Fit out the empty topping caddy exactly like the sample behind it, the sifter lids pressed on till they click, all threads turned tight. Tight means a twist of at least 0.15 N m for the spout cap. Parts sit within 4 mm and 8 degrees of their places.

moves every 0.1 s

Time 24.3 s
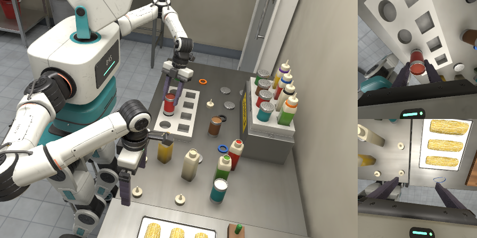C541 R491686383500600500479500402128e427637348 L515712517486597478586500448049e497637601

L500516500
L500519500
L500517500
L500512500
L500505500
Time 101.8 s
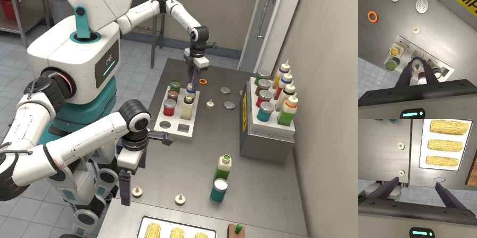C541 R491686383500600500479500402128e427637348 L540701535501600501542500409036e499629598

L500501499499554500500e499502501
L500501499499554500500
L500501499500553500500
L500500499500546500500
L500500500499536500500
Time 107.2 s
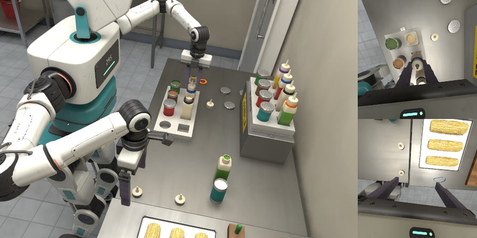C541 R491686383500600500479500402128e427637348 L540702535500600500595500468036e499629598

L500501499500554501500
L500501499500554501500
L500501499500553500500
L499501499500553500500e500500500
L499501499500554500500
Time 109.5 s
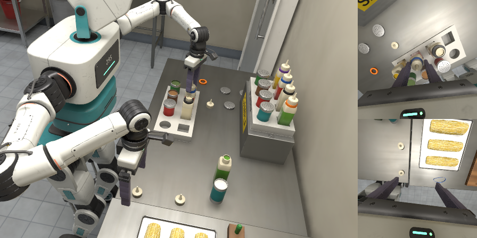C541 R491686383500600500479500402128e427637348 L540702535500600500454500411047e499631598

L500499501500457501500e500497499
L500500500500450501500
L501500499500448500500
L500500500500447500500e499496500
L500500500500447500500
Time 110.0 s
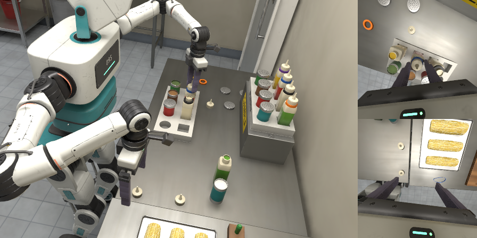C541 R491686383500600500479500402128e427637348 L540702535500600500546500411047e499629598

L500500500500447499500
L500500500500446500500
L500500500500446500500e499496500
L500500500500447500500
L500500500500447500500
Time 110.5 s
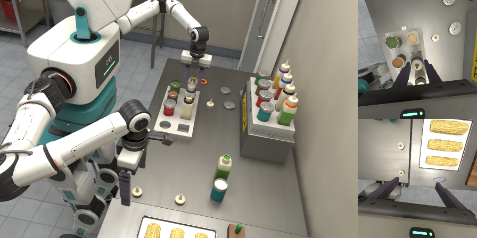C541 R491686383500600500479500402128e427637348 L540702535500600500600500493047e499628598

L500500500500447500500e499496500
L500500500500447500500
L500500500500447500500
L500500500500446499500
L500500500500446499500e499494499
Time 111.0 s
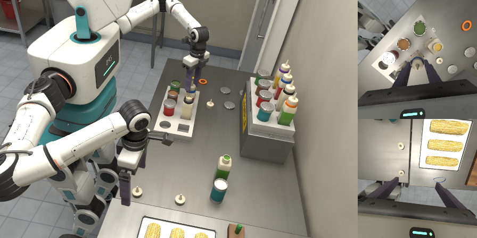C541 R491686383500600500479500402128e427637348 L540702535500600500559499581047e498627597

L500500500500448500500
L500499500500455500500
L500500500500464500460
L500500500500477500460
L500500500500490500460
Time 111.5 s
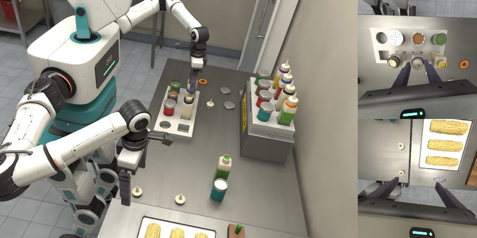C541 R491686383500600500479500402128e427637348 L540702535500600500496500600047e498625597

L500500500500497500500
L500500500500499500460
L500500500500500500490
L500500500500500500490
L500500500500500500490
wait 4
L500500500500515500500
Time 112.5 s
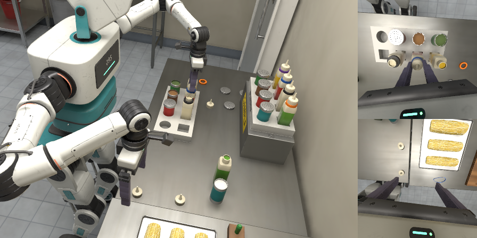C541 R491686383500600500479500402128e427637348 L540702535500600500498500600036e498625597

L500501500500531500500e500500500
L500501500500543500500
L500501500500550500500
L500501500500553500500
L500501500500553500500e500500500
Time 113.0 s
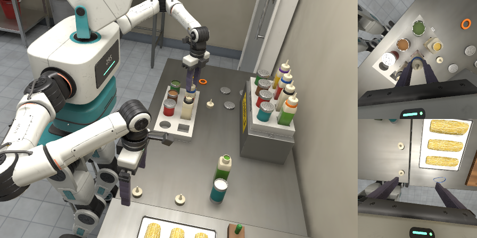C541 R491686383500600500479500402128e427637348 L540702535500600500569500573036e498627597

L500501500500553500500
L500501499500554500500
L500501499500554500500
L500501500500553500500
L500501500499553500500e499501501
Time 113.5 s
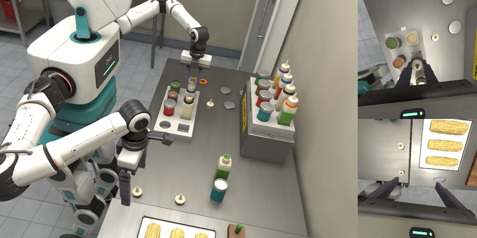C541 R491686383500600500479500402128e427637348 L540702535500600500595500470036e499629598

L500501500500554500500
L500501499500554500500
L500501499500554500500
L500501500500553500500e500501500
L500501500499553500500
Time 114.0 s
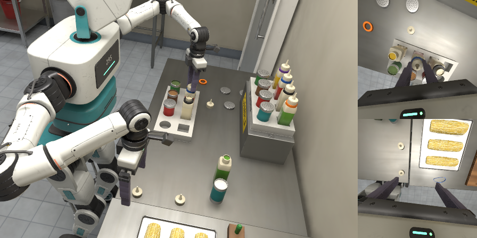C541 R491686383500600500479500402128e427637348 L540702535500600500524500403036e499629598

L500501499499554500500
L500501499500553500500
L500501499500546500500e500500500
L500501499499536500500
L500501499500522500500
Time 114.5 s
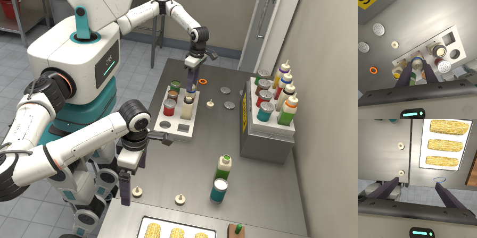C541 R491686383500600500479500402128e427637348 L540702535500600500447500415036e499630598

hold
hold
L500500499500501500511
hold
hold
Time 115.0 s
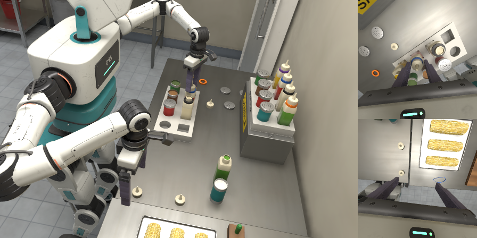C541 R491686383500600500479500402128e427637348 L540702535500600500443500418047e499631598

hold
hold
hold
L500494500
L500487499
L505482495500499500500
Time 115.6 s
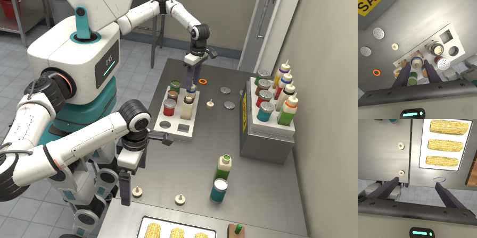C541 R491686383500600500479500402128e427637348 L540698535500600500443500418047e499630598

L511481489500498501500
L519486481500496501500
L524494476500495500500
L520499480
L513500487500499499500
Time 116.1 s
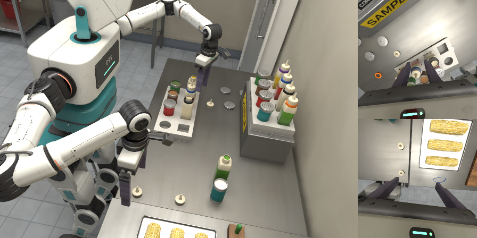C541 R491686383500600500479500402128e427637348 L550694525499600500448500414047e507626587

L507500493
L504501497
hold
L500500500
hold
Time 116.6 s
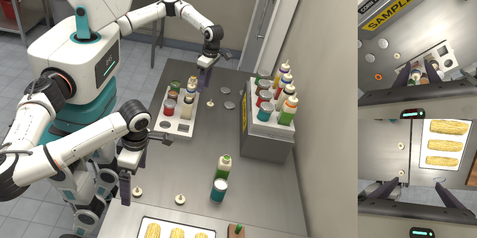C541 R491686383500600500479500402128e427637348 L551694524500600500448500414047e508626585

hold
B500500499
B500500491
B500500477
R499500499 L500500499 B500500462
L500500498 B500500449
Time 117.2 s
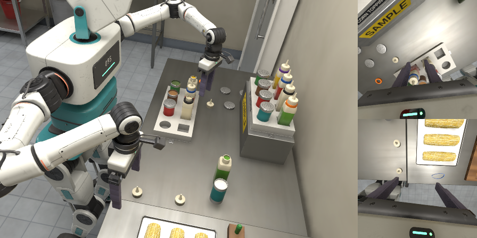C541 R484686379500600500472500404128e418637348 L554694515500600500443500418047e514626580

B500500439
L500500499 B500500433
R499500500 B500500431
B500500434
B500500442
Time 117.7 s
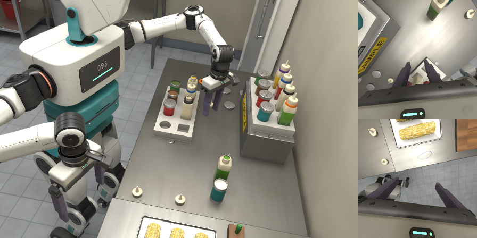C541 R455686367500600500449500414128e383637353 L556694481500600500424500435047e535626553

B500500453
R501500500 B500500466
L501500501 B500500482
R501500500
R502500501 L501500502
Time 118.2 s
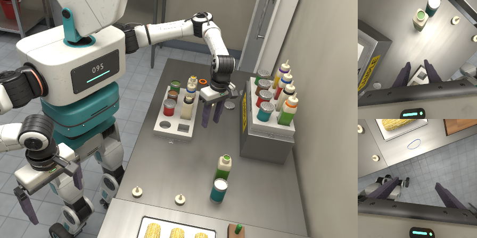C541 R442686364500600500440500420128e369637358 L555694466500600500418500443047e541626540

hold
R500500500
hold
hold
hold
L501500493499498500521
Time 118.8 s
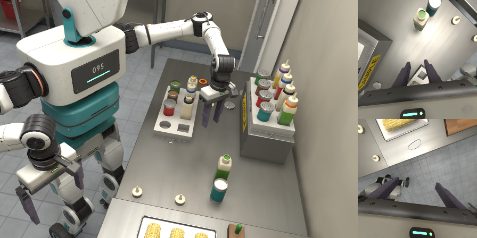C541 R442686364500600500440500420128e370637358 L555694467500600500418500443047e541626541

L502499483499494499500
L504498467497487497500
L506497453495480496500
L508496445494473494500
L509496442494468491500
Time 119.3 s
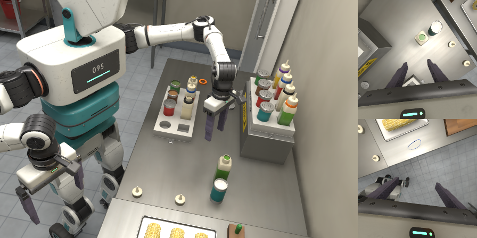C541 R442686364500600500440500420128e370637358 L558692447507600495439500421068e542624525

L510499441494465489500
L511503442495463489500e483494439
L511509445496464489500
L509516450498468489500
L507527462499474490500
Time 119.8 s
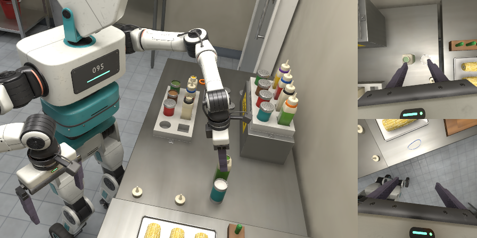C541 R442686364500600500440500420128e370637358 L564696417528596501500501400068e532625490

L505533475499480492500
L504529488499488495500
L502521496500494497500
L501513500
L500507500
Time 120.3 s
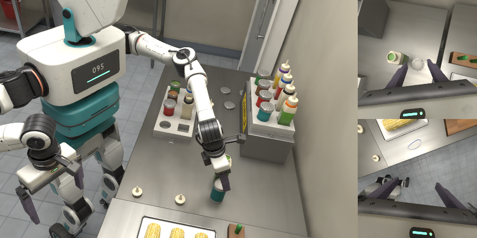C541 R442686364500600500441500420128e370637358 L566709410535593508522501402068e525635477

hold
hold
hold
L501514501
L500527501499500500500
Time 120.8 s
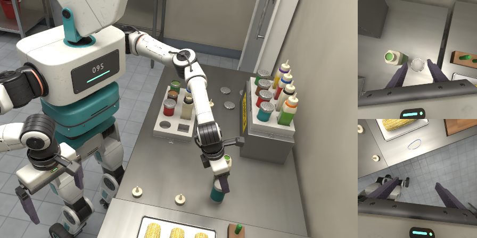C541 R442686364500600500440500420128e370637358 L566714411535593508521500402068e525636477

L500528501
L500521500500500500460
L500513500500500501460
L500506500500500500460
L500502500
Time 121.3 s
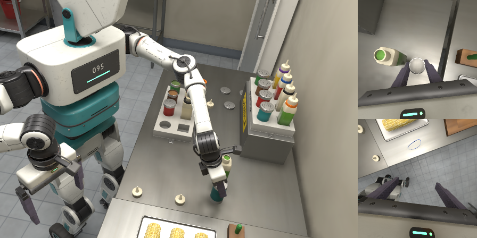C541 R442686364500600500440500420128e370637358 L566722411535593508522500402049e525641477

L499501500500501500460
L500502500500501500490
L500502500500500500490
L500502500500500500490
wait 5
L497494502500499500500
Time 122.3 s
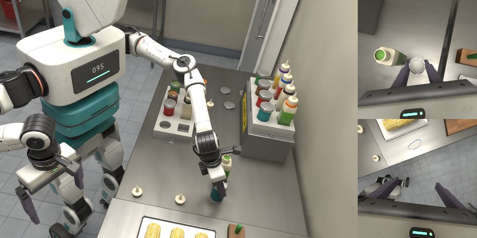C541 R442686364500600500440500420128e370637358 L566722411535593507521500402049e525641477

L492486507500496500500
L479479521500488500500
L464480534500478501500
L455485543500470501500
L451489547501463501500e506480515
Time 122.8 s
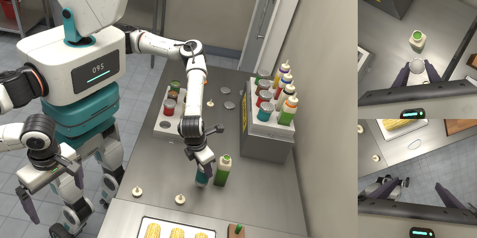C541 R442686364500600500441500420128e370637358 L548713426530594518555499417049e530631485

L451491550501458501500
L453492552501455501500
L456492555501453501500
L461491558501452501500
L467491560501452501500e516488547
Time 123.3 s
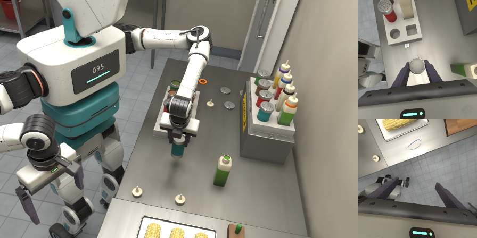C541 R442686364500600500440500420128e370637358 L524709456505594534599499487049e536624500

L473491562501453501500e514488556
L478491563501456501500
L483492563501459501500
L485494561501464501500
L487497557501471501500
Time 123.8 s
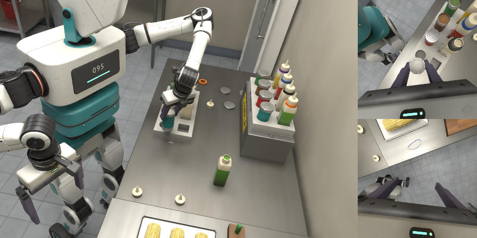C541 R442686364500600500440500420128e370637358 L514705489480594528581500559049e540621537

L491504540501481501500
L495510522501490500500
L498509509
L500506502
hold
